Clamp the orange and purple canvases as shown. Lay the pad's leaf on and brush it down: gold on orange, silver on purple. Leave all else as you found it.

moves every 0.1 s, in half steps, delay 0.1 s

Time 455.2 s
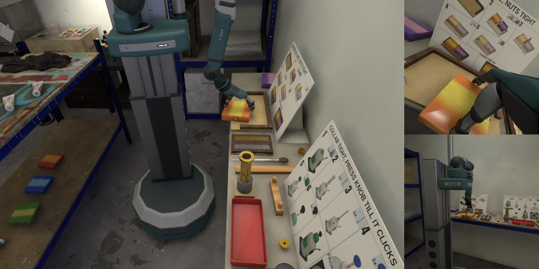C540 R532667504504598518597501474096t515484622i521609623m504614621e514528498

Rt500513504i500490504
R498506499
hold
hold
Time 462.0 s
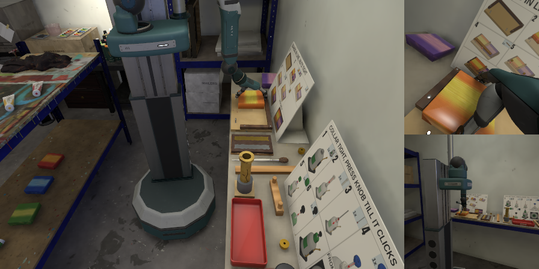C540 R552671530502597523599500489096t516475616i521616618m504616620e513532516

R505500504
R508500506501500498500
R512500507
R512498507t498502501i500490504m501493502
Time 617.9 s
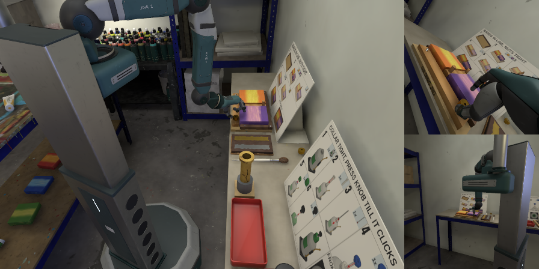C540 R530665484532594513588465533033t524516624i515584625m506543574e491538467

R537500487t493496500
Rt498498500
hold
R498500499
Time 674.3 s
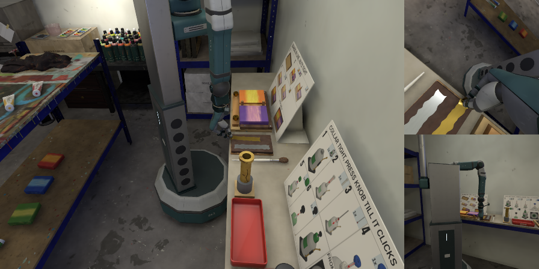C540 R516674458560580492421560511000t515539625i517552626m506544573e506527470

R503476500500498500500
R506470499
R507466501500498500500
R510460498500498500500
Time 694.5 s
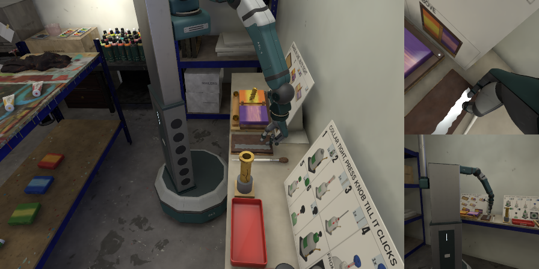C540 R552669441440580508579560490004t515533624i516560625m506544574e528541480

R492514501i500501500
R500516500i500501500
R508510499
R517504498500498500500
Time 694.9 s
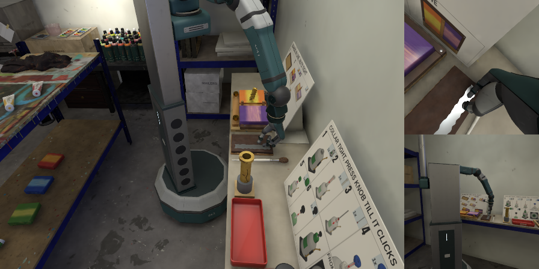C540 R551671441440580508579560489003t515533624i516560625m506543574e527542479

R523502498500496500500m500501500
R524500499500496500500
R523500498500496500500
R520498498500496500500t500496500i499504500
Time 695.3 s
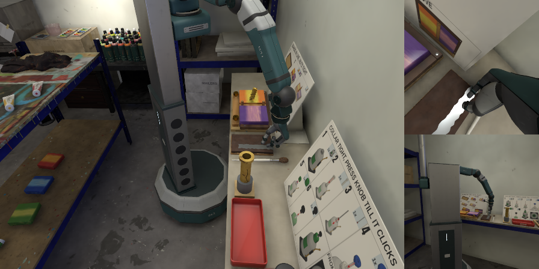C540 R555672440440580507579560491004t515533624i516560625m506544574e528544480

R514490499i499505500
R511482499t500497500i499505500
R523486498500496500500i500502500
R537496499500494500500
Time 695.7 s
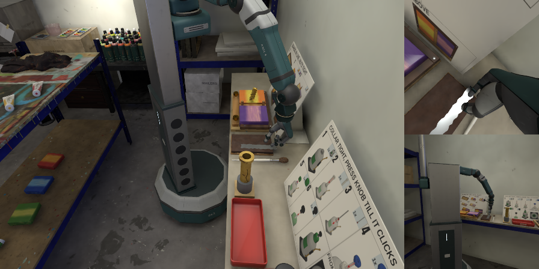C540 R558669440440580506579560492009t515530624i515564625m506544574e529544481

R543502499500494500500i500499500
R537502497500496500500
R520502498
R506500499500498500500
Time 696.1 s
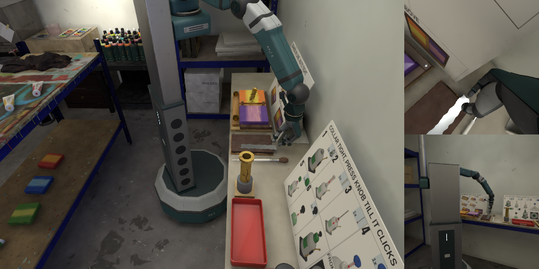C540 R566669439440580504580560495009t515530624i515564625m506544574e532549484

hold
R500500500
hold
R500506500500506500500
R498512499498510499500
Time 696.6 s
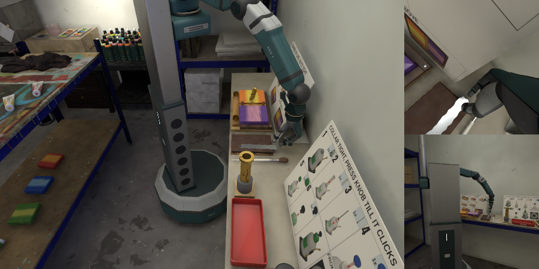C540 R566670439440580504580560496009t515530624i515564625m506544574e532550484

R498518499500510500500
R498520499500506500500
R496520502500504500500
R493514499
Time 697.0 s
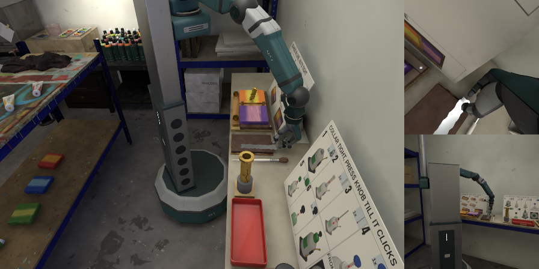C540 R566673439440580507579561491009t515530624i515564625m506544574e531554484

R489508501500502500500
R486502501500502500500
R489500501
hold
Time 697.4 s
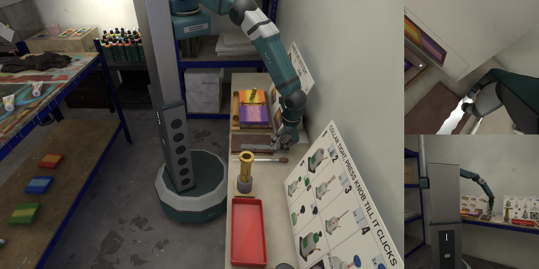C540 R564675439440580508579560490009t515530624i515564625m506544574e531555484

hold
hold
R502496501t500505500i500496500
R502494501
R503494500
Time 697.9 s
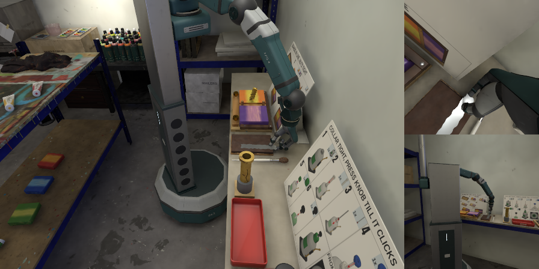C540 R563675440440580508579560490008t515531624i515563625m506544574e530554483

Rt500504500i501496500
R501498498t500504500
R500498500t500504500i501496500
R500498500t500504500i500496500
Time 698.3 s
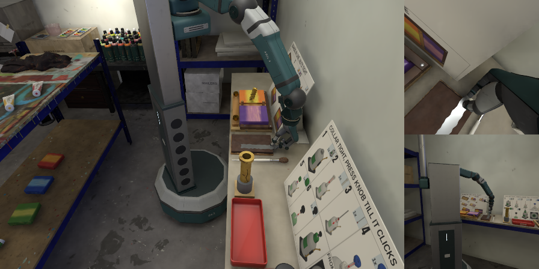C540 R564674439440580508579560490000t515536624i516558625m506544574e531553483

Rt500504500i500496500
Rt500504500i500496500
Rt500501500i500498500
Rt500502499
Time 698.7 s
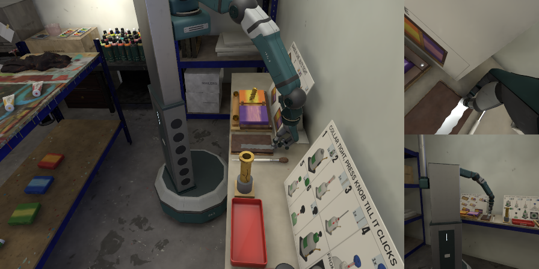C540 R564674439440580508579560490000t515540625i516554626m506544574e531553483

R500496500i501497499m500499499
R499488502
R497478500
R494470501m500500499
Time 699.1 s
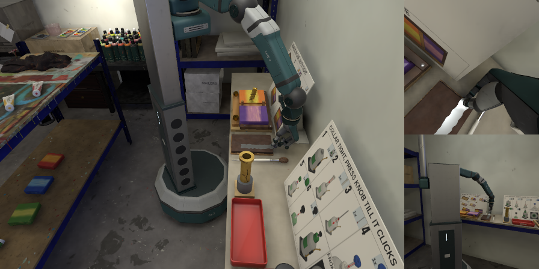C540 R564673439440580508579560490000t515540624i517553626m506543573e531552483

R493464499500502500500
R490458502
R487454503500502500500
R487452503
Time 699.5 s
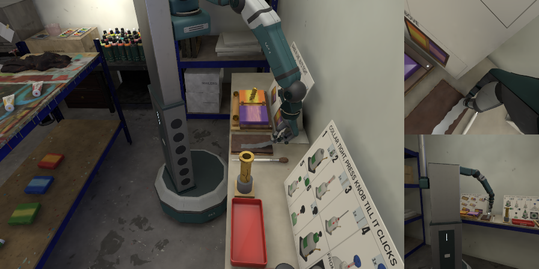C540 R562666440440580508579560489000t515540624i517553626m506543572e531543482

R486452501502502501500
R487452500
R489452501500502500500
R487452503500502500500
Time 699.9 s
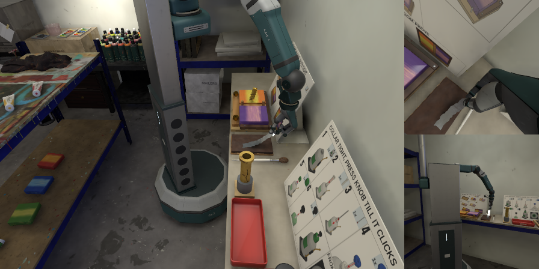C540 R559656440440580509579560488000t515540624i517553626m506543572e529532482

R486452501
R486452501502502501500
R487450500502504501500
R489450501
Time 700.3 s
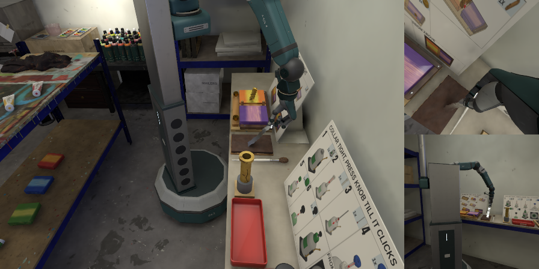C540 R557646440441580510579560487000t515540624i517553626m506543572e527522483

R487452503500502500500
R490454502
R492458501
R497464500
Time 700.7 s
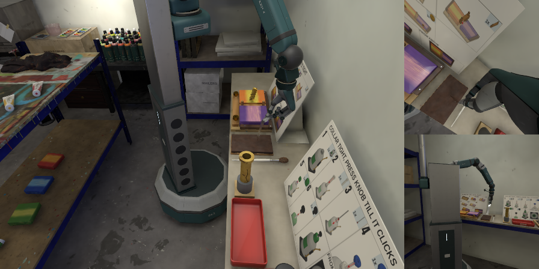C540 R554636441441580511579560486000t515540624i517553626m506543572e525513484

R499474502
R500486500
hold
hold
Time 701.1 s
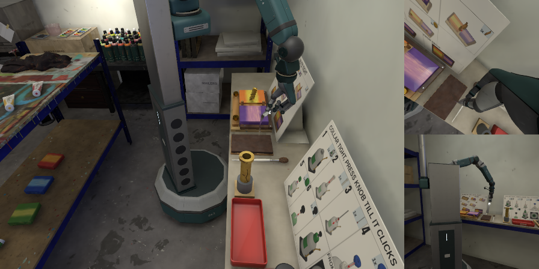C540 R554630441441580511579560486000t515540624i517553626m506543572e524508486

R500500500
hold
hold
hold
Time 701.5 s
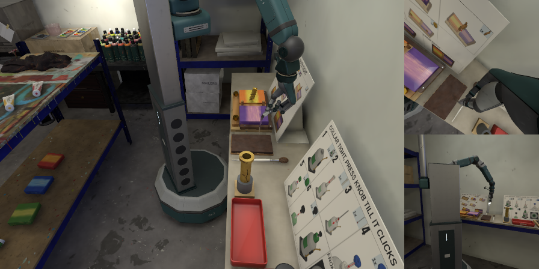C540 R554630440441580511579560486000t515540624i517553626m506543572e524508485

hold
hold
hold
hold
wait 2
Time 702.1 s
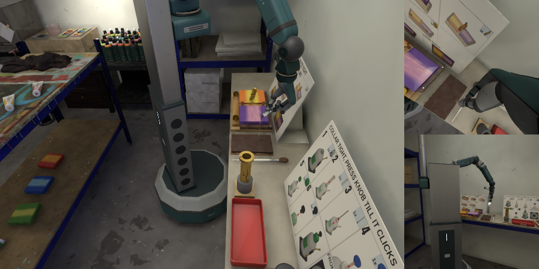C540 R554630440441580511579560486000t515540624i517553626m506543572e524508485

hold
hold
hold
hold
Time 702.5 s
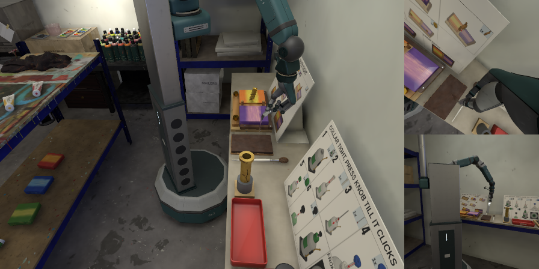C540 R554630440441580511579560486000t515540624i517553626m506543572e524508485

hold
hold
hold
hold
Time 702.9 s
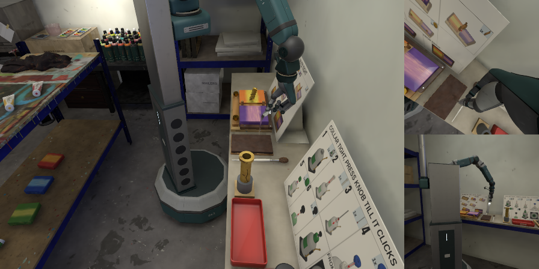C540 R554630440441580511579560486000t515540624i517553626m506543572e524508485

hold
hold
hold
hold
hold
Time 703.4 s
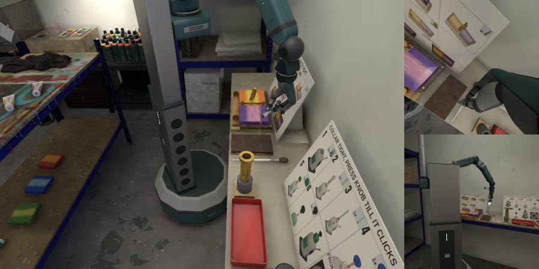C540 R554630440441580511579560486000t515540624i517553626m506543572e524508485

hold
hold
hold
hold
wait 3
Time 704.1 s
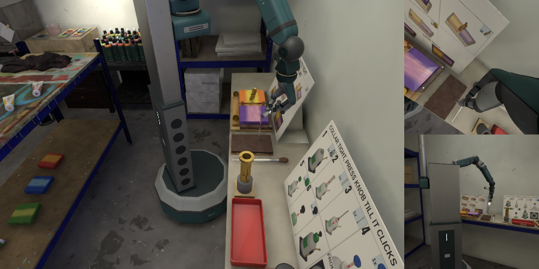C540 R554630440441580511579560486000t515540624i517553626m506543572e524508485

hold
hold
hold
hold
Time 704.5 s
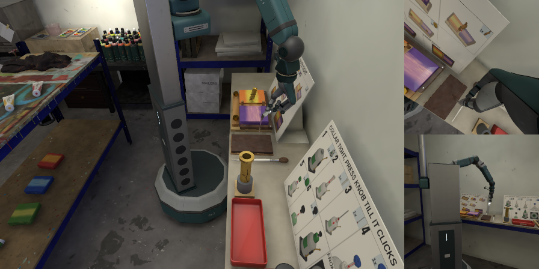C540 R554630440441580511579560486000t515540624i517553626m506543572e524508485

hold
hold
hold
hold
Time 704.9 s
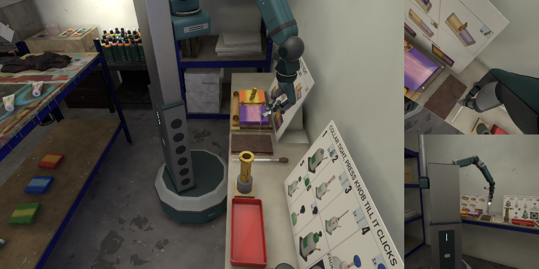C540 R554630440441580511579560486000t515540624i517553626m506543572e524508485

hold
hold
hold
hold
hold
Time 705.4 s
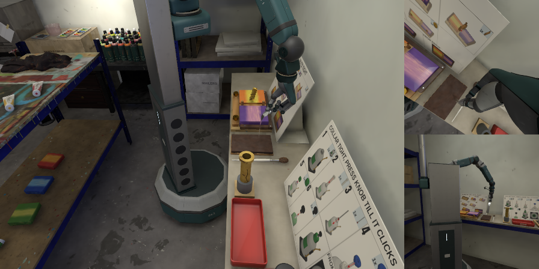C540 R554630440441580511579560486000t515540624i517553626m506543572e524508485

R499500504500496500500
R498500509500490500500
R498500514500484500500
R497502519500480500500
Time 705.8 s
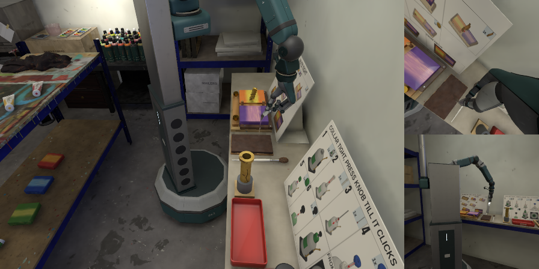C540 R554630441440580508579560489000t515540624i517553626m506543572e524508486

R498502522500476500500
R498502522500474500500
R498500522500472500500
R495502522500472500500
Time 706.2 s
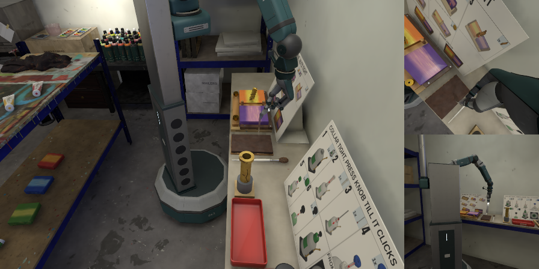C540 R553630445440580497580560503000t515540624i517553626m506543572e525506488

R496502520500472500500
R498502522500474500500
R496502523502474501500
R496502523500472500500
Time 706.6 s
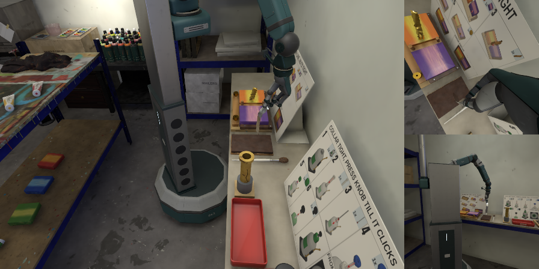C540 R553631449442580485578560519000t515540624i517553626m506543572e525503490

R495502522500472500500
R495502522500474500500
R496502520500474500500
R496502520500472500500
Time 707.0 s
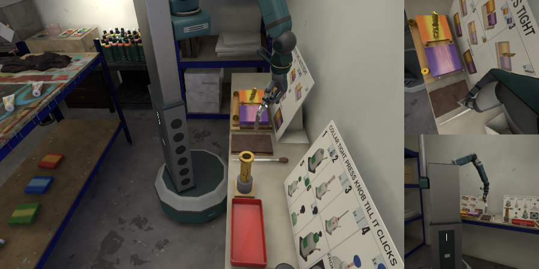C540 R552631453446580474572560534000t515540624i517553626m506543572e526501492

R495502522502472501500
R495502522502474501500
R496502523500474500500
R496502520500474500500
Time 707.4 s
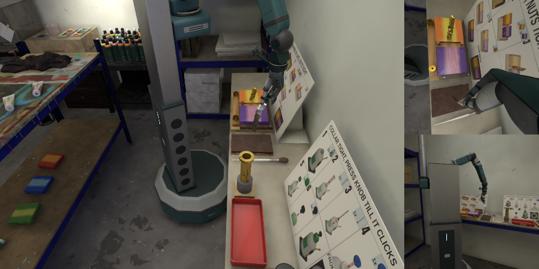C540 R551632457451580464564560547000t515540624i517553626m506543572e527499494

R495502522500472500500
R495502522500472500500
R495502522500472500500
R495502522500474500500
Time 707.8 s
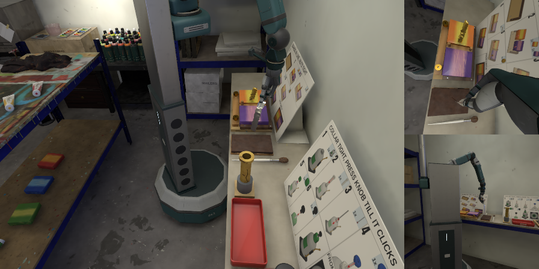C540 R550632462460580455554560559000t515540624i517553626m506543572e527497497

R495502522500474500500
R495502519500474500500
R493502520500472500500
R495502522500472500500
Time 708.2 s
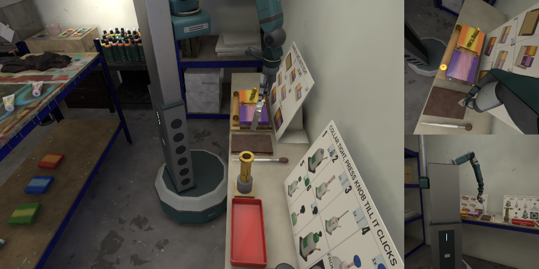C540 R550633465469580448541560568000t515540624i517553626m506543572e528495499

R495502522500472500500
R495502519502474501500
R495502519500474500500
R493502520500474500500
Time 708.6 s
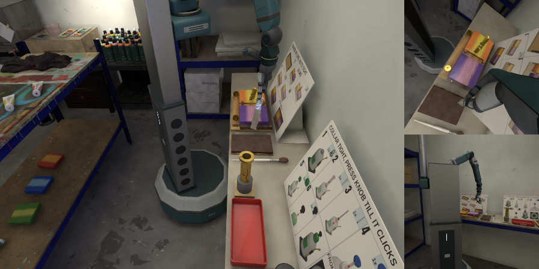C540 R549633469480580443527560575000t515540624i517553626m506543572e528494501

R493502520500472500500
R496502520500474500500
R496502520500476500500
R496504523500480500500
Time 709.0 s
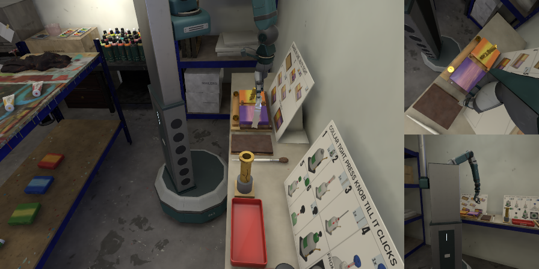C540 R549634474491580440512560579000t515540624i517553626m506543572e529492502

R500508526500488500500
R500512528502494501500
R501514530
R503514531
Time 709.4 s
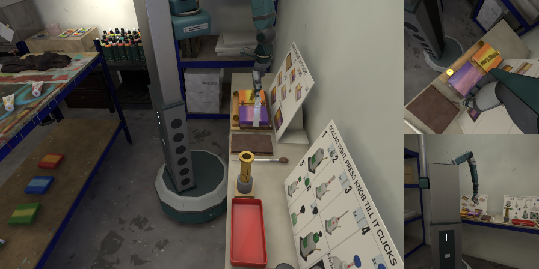C540 R549636479496580440505560580000t515540624i517553626m506543572e531492504

R503516531
R503518528
R501522527
R501524527
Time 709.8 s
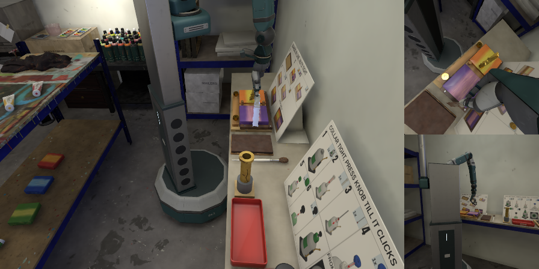C540 R549639485495580440505560580000t515540624i517553626m506543572e534494507

R501526527
R503526528
R502526525
R501528527
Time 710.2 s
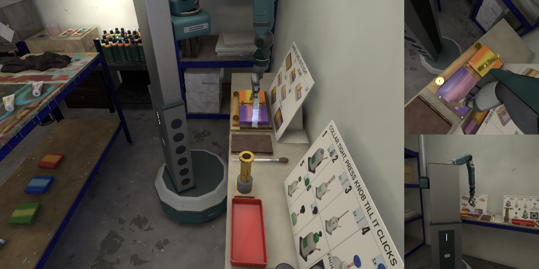C540 R550644491495580440505560580000t515540624i517553626m506543572e538498508

R502528525
R501528527
R502526523
R501526521
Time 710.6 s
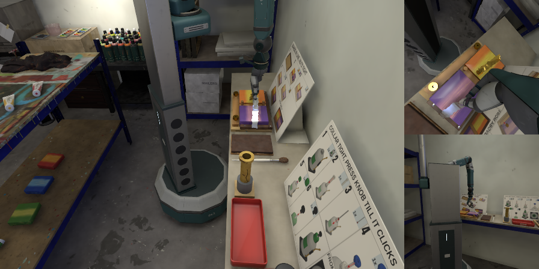C540 R550650496495580440505560580000t515540624i517553626m506543572e542503510

R501524521
R501524521
R501524521
R501526521
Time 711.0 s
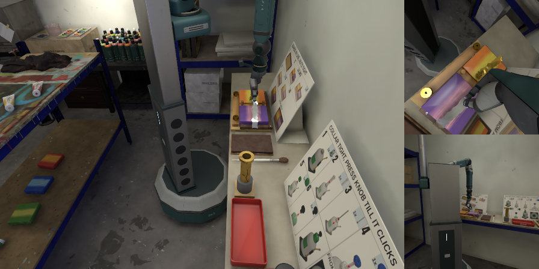C540 R550655500495580440505560580000t515540624i517553626m506543572e546508512

R501526521
R501526521
R502524520
R502520517
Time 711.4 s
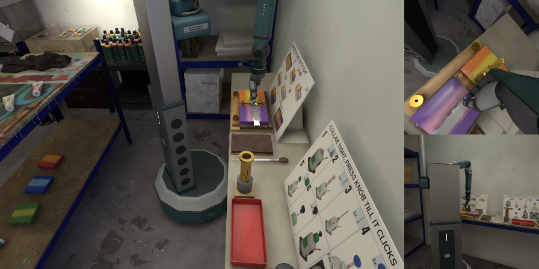C540 R550661505495580440505560580000t515540624i517553626m506543572e549513515

R501512508
R499504504500498500500
hold
hold
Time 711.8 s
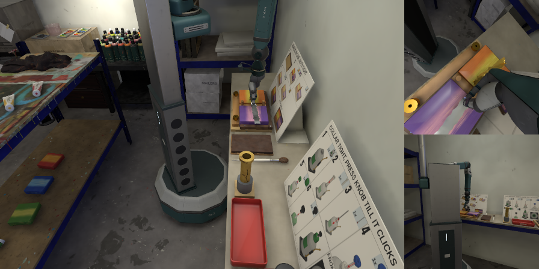C540 R550663507496580440505560580000t515540624i517553626m506543572e551516516

hold
R501494498i500499500
R501490498t500499500i499502500
R500490500t500494500i499506500m500500501
R499496502t500492500i499508500m500500502
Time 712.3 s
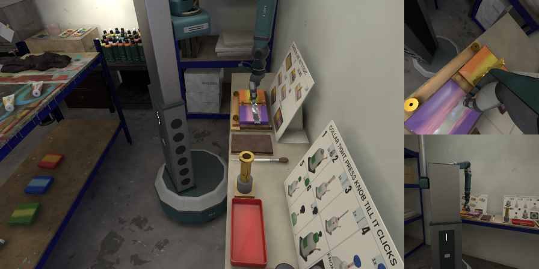C540 R551662507496580440505560580000t515539624i516554626m506543572e551515516

R501500508500498500500t500493500i499507500
R500500516500496500500
R502498520498494499500
R502494520498492499500
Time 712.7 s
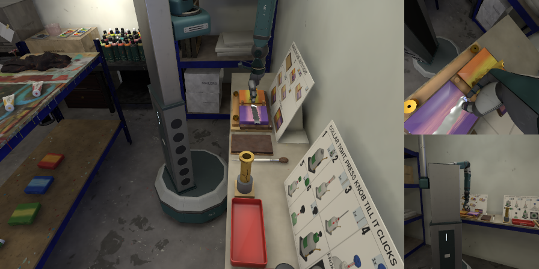C540 R550661509497580440503560580006t515532624i515562626m506543574e551514518

R500482516500494500500
R499470510
R499466507500498500500
R499470504
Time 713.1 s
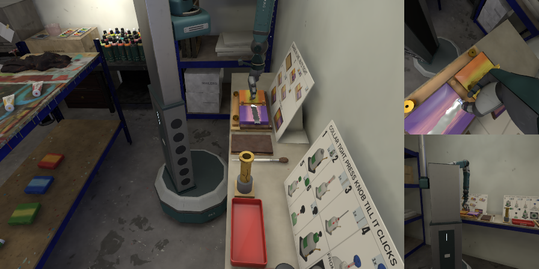C540 R551657512500580440501560580006t515532624i515562626m506543574e551511521

R500482503
hold
hold
hold
Rt500498500i500503500
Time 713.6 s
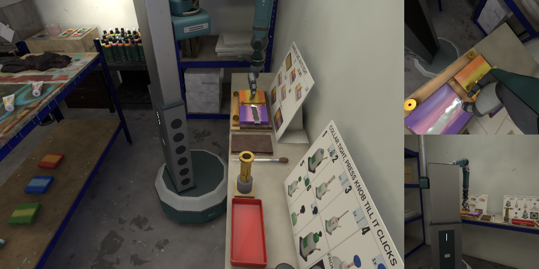C540 R551654512500580440500560580006t515532624i515562626m506543574e550507522

Rt500489502i499513502
Rt500474503i499528502
Rt500466500i499533499
Rt500468496i501530496
hold
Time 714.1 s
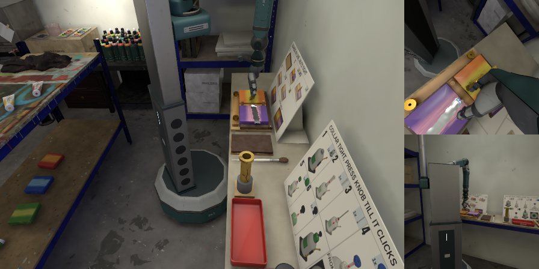C540 R551654512500580440500560580043t515508627i514588628m506543574e550507522

hold
hold
hold
hold
